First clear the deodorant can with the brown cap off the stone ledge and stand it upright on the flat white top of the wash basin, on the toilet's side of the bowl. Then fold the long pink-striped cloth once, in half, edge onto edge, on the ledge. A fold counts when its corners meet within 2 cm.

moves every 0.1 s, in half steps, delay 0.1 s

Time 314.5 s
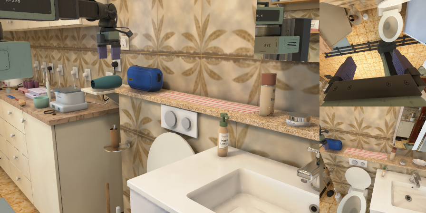C514 R446525577500600500567500426094e435476555

hold
B500495500
B500482500
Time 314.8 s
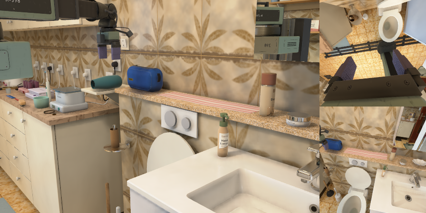C514 R447525577500600500567500426094e436476554

B500467500
B500457500
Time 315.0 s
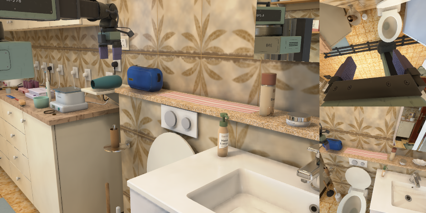C514 R451525572500600500567500426094e440476550

B500458500
B500469500
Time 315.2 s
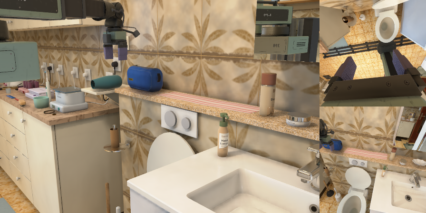C514 R458525564500600500567500426094e447476542

B500486500
hold
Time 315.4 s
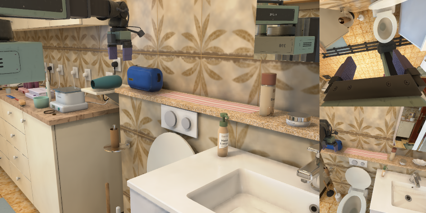C514 R461525561500600500567500426094e450476539

hold
hold
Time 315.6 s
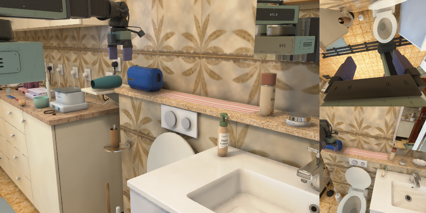C514 R460525562500600500567500426094e449476540

hold
hold
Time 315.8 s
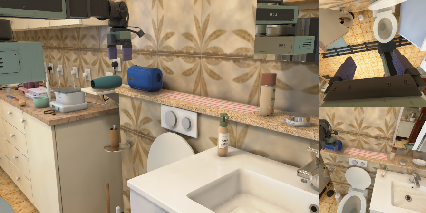C514 R460525562500600500567500426094e449476540

hold
R500502500
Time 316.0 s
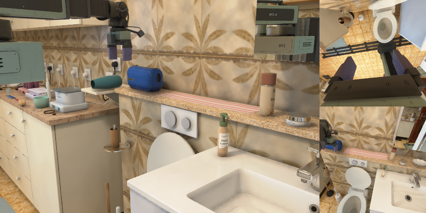C514 R460525562500600500567500426094e449476540

R500508500e500508500
R500520500e500520500
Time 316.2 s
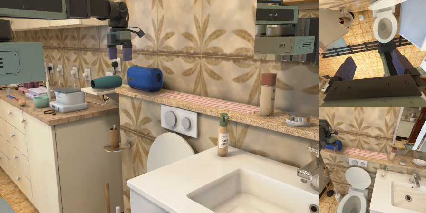C514 R460525562500600500567500426094e449477540

R500530500e500530500
R500540500e500538500
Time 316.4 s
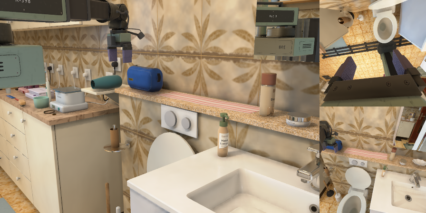C514 R460529562500600500567500426094e449480540

R500548500e500542500
R500558500e500544500
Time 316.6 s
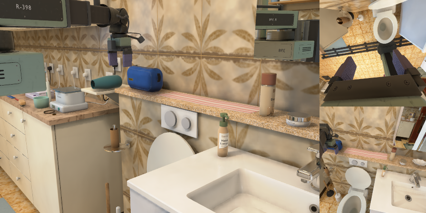C514 R460534562500600500567500426094e449485540

R500556500e500544500
R500558500e500544500
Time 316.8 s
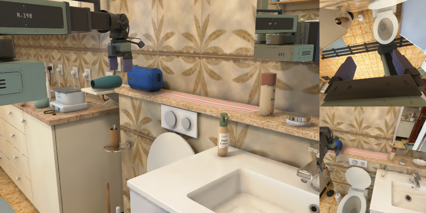C514 R460539562500600500567500426094e449490540

R500556500e500544500
R500558500e500544500
